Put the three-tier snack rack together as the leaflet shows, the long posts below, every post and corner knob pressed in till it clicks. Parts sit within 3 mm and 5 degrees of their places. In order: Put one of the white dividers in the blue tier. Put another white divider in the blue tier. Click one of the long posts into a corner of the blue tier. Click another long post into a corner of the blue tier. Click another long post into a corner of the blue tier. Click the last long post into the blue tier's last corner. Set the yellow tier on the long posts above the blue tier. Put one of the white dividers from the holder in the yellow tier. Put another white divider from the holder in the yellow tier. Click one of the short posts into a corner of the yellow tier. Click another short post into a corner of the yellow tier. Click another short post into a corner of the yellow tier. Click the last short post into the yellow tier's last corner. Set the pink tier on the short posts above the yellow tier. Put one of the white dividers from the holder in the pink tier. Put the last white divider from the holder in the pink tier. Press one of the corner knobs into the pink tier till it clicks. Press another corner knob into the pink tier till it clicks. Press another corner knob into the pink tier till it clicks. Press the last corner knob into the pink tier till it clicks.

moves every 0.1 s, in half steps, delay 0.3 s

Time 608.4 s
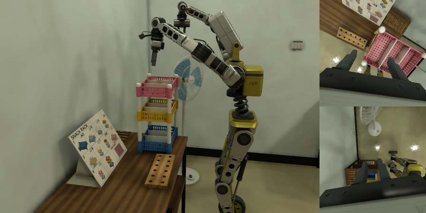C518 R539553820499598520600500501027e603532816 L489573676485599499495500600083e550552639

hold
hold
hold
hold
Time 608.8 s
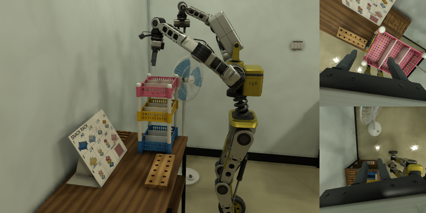C518 R539553820499598520600500501027e603532816 L489573676485599499495500600083e550552639

hold
hold
hold
hold
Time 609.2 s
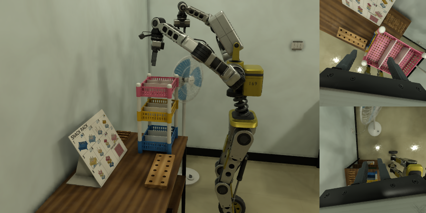C518 R539553820499598520600500501027e603532816 L489573676485599499495500600083e550552639

done
